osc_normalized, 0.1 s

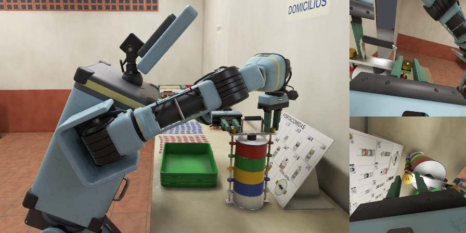R 596 -16 293, 0 0 -100, -87 -50 0, 36. L 458 -13 295, 0 -100 -9, -100 0 0, 27. Base. Camera 189 -928 580, 7 97 -25, 100 -7 0

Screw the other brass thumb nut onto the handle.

[0.000, 0.000, 0.000, 0.000, 0.000, 0.000, 0.24, 0.000, 0.000, 0.000, 0.000, 0.000, 0.000, 0.68, 0.000, 0.000, 0.000]
